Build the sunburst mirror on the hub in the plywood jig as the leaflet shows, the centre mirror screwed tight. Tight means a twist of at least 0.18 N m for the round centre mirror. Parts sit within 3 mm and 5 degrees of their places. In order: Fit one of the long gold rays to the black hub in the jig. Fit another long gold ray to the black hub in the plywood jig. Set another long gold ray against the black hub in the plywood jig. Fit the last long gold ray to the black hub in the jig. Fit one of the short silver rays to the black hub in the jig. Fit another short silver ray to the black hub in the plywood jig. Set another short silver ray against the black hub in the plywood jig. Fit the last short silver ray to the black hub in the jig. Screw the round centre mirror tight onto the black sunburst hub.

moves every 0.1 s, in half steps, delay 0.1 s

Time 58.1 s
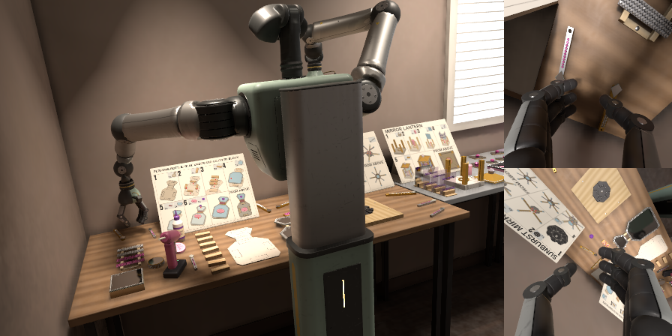C514 R566535638500600500470500405034t500473645i523525647m500525647r477525647e622458586 L361633601500600500426500433034t500527644i523475647m500475647r477475647e395529543

B512529500
B515536500
B514533500
B508520500
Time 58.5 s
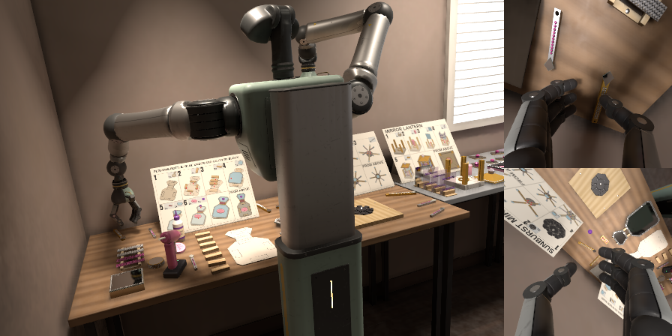C514 R556535639499600500470500405034t500473645i523525647m500525647r477525647e611458587 L351632602499600500426500433034t500527644i523475647m500475647r477475647e384529544

hold
hold
hold
hold
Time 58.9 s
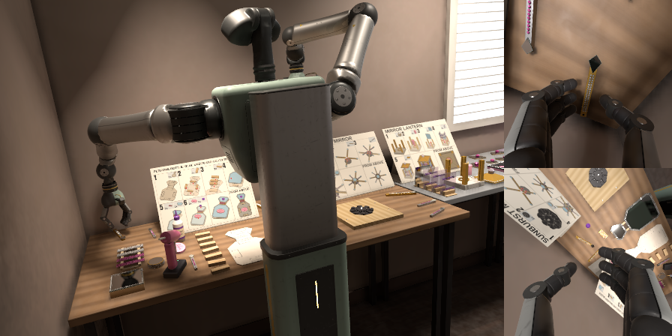C514 R547535639501600500470500404034t500473645i523525647m500525647r477525647e606459586 L343634603500600500426500433034t500527644i523475647m500475647r477475647e378528543

hold
hold
hold
hold
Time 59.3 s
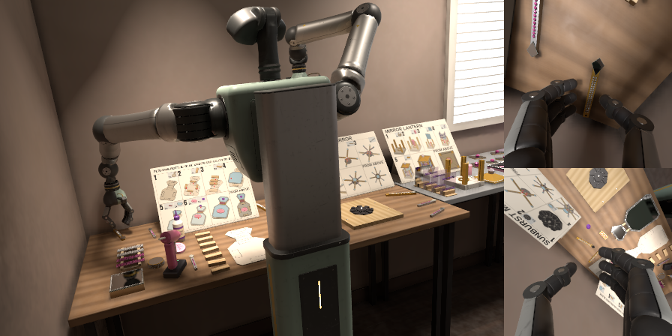C514 R550535639500600500470500405034t500473645i523525647m500525647r477525647e606458587 L345633603500600500426500433034t500527644i523475647m500475647r477475647e379529544

hold
hold
L498506501500504500500
L492516503500508500500
